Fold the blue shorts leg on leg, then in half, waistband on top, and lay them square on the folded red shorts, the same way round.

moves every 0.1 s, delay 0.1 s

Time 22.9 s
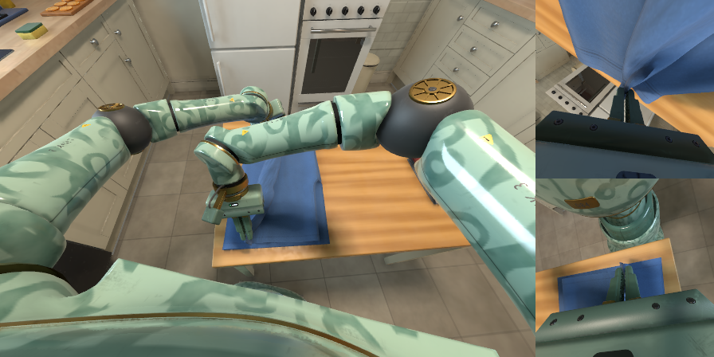C558 R488610280515587454401513492005e547538297 L511613389535572560412548493005e431560318

L499501499
hold
hold
hold
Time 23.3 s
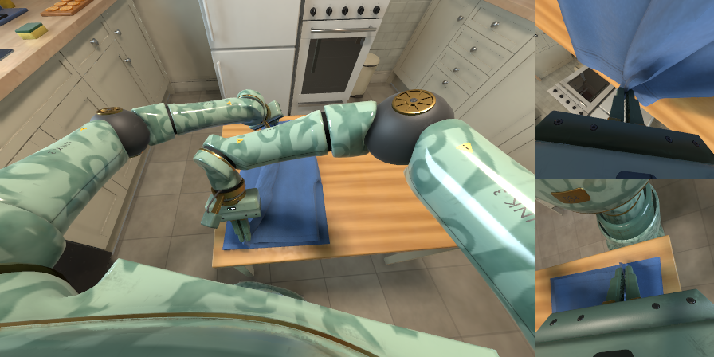C558 R487613280516587454401514492005e546539297 L510614389536571560413550494005e431560317

hold
R509491499500500501500 L503497500
R518483499 L506495501
R522480500500500502500 L508494501
R522480500 L508494500501499501500e508495503
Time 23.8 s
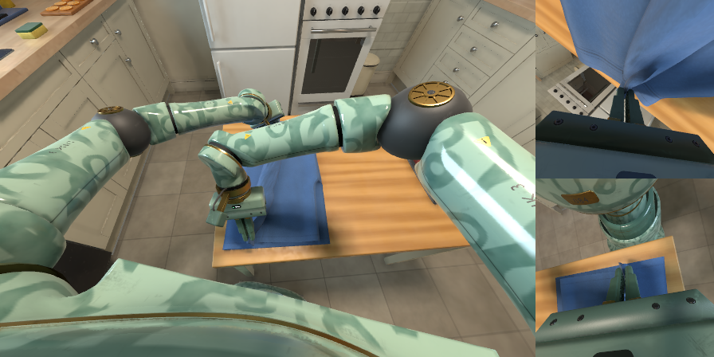C558 R492608280514588454401512492005e554535298 L512613390536571560413550493005e432560318

R521480500500500501500 L507494500
R521480500500500501500 L507493500
R522480500499500501500 L508493501500500500500
R522479500499500501500 L509493501500500501500
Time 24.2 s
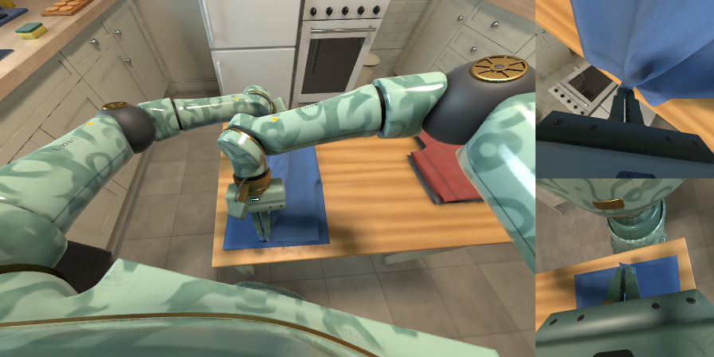C558 R501600280512588455401510492005e565529298 L515611390535571561413549493005e436558319

R521480500499500501500 L508493500
R521481500500500501500 L508492500
R521480500500500502500 L508492500
R522479500 L509491500500500501500
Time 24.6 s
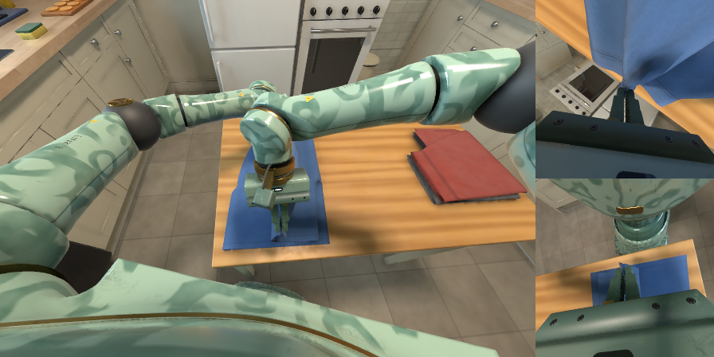C558 R511592280510588454401508493005e576523296 L519608390535572561412548493005e439557319

R524479501499500501500 L509491500
R526477501499500501500 L511490501500500501500
R528476501 L511489501500500501500
R529475501500500501500 L512488500500500502500
